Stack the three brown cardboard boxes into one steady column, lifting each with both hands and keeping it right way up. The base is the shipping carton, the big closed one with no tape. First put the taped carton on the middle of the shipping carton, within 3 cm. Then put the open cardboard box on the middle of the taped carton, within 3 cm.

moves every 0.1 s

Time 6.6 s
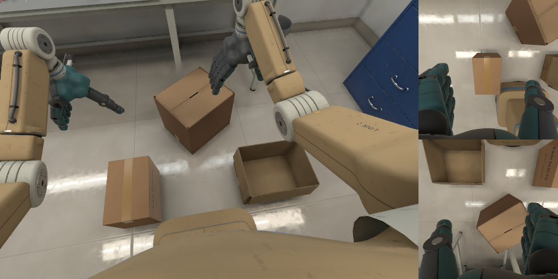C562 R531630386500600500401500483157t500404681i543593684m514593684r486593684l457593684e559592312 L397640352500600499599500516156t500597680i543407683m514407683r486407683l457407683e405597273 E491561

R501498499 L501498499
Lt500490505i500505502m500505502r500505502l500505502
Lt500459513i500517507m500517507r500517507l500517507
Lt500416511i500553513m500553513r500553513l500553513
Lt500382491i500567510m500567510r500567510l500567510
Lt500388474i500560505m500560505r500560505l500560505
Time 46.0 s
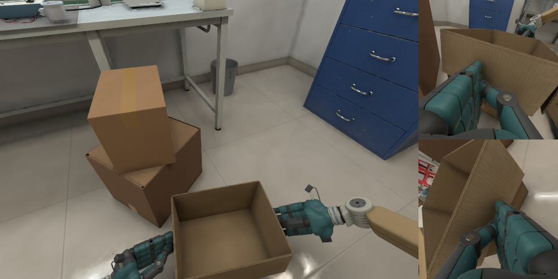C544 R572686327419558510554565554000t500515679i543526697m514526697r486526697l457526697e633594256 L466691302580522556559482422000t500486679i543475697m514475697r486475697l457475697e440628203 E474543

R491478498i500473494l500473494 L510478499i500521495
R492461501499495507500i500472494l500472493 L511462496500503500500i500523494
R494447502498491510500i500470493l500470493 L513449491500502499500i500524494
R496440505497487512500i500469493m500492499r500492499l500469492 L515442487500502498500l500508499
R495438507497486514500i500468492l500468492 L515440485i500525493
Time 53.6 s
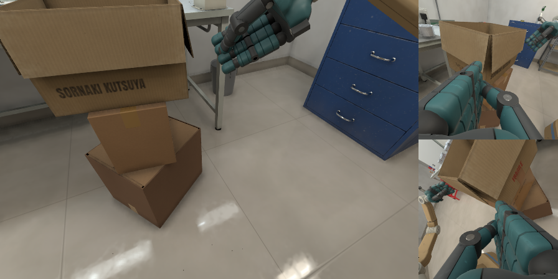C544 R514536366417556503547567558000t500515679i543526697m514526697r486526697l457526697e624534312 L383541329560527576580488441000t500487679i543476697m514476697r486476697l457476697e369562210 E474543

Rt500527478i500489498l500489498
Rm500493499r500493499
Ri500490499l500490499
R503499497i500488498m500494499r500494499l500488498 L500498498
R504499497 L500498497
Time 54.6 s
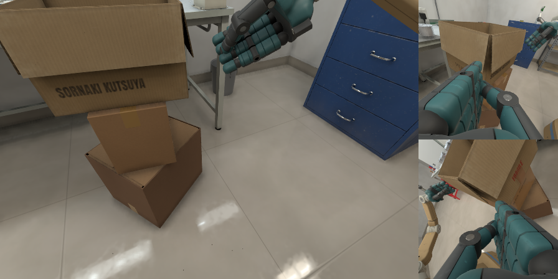C544 R514535366417555503547567558000t500515679i543526697m514526697r486526697l457526697e624532311 L383541329560526575580488441000t500487679i543476697m514476697r486476697l457476697e369561210 E474543

Rm500493499r500493499 Lt500473480
hold
hold
Rm500492499r500492499
hold
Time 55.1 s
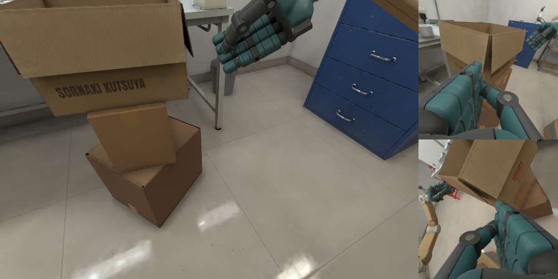C544 R514535366417556503547567558000t500515679i543526697m514526697r486526697l457526697e624532311 L383541329560526575580488441000t500487679i543476697m514476697r486476697l457476697e368561210 E474543

Lt500473479
hold
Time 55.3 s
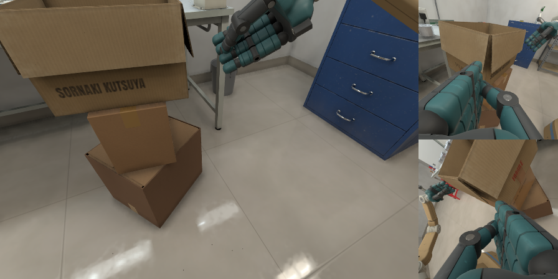C544 R514535366417555503547567558000t500515679i543526697m514526697r486526697l457526697e624532311 L383541329560526575580488441000t500487679i543476697m514476697r486476697l457476697e368561210 E474543

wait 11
Lt500473480
done
